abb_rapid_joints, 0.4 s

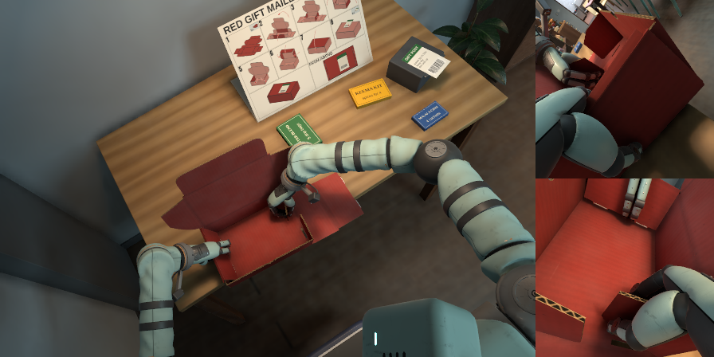R joints 79 35 -82 69 125 -59 -7, 530 -38 794, -31 -4 -95, 39 91 -16, 0, tips 14 34 103, 17 43 102, 3 44 102. L joints 44 40 -26 80 112 -92 -45, 531 178 801, 11 -7 -99, 7 100 -6, 23, tips 14 -32 101, 18 -68 105, 3 -68 105. Torso joints 216. Base. Camera 179 91 1811, 42 -13 -90, -51 -85 -12
T_ROB_R: MoveAbsJ [79.4,35.4,-81.7,68.7,124.7,-59.1,-7.2], vmax, fine, tool0;
T_ROB_R: g_MoveTo 0.0;
T_ROB_R: Set_thumb [13.6,33.8,102.8];
T_ROB_R: Set_index [17.4,42.8,102.4];
T_ROB_R: Set_middle [3.0,43.9,102.0];
T_ROB_L: MoveAbsJ [44.4,39.6,-26.2,80.0,112.3,-91.7,-44.8], vmax, fine, tool0;
T_ROB_L: g_MoveTo 23.1;
T_ROB_L: Set_thumb [13.6,-32.3,101.5];
T_ROB_L: Set_index [18.0,-68.0,105.4];
T_ROB_L: Set_middle [3.3,-68.1,105.1];
Set_torso [216.1];
Set_base [0.0,0.0,0.0];

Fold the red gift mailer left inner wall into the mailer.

T_ROB_R: MoveAbsJ [78.7,34.8,-81.9,67.6,124.7,-59.3,-7.8], vmax, fine, tool0;
T_ROB_R: Set_thumb [17.8,64.4,84.4];
T_ROB_R: Set_index [16.3,27.0,93.7];
T_ROB_R: Set_middle [3.9,36.3,98.8];
T_ROB_L: MoveAbsJ [45.0,40.8,-26.6,80.5,112.1,-92.6,-43.9], vmax, fine, tool0;
T_ROB_L: g_MoveTo 7.8;
T_ROB_L: Set_thumb [16.6,-57.3,88.1];
T_ROB_L: Set_index [17.2,-42.1,98.4];
T_ROB_L: Set_middle [3.3,-54.3,101.9];
Set_base [0.0,-0.1,0.0];
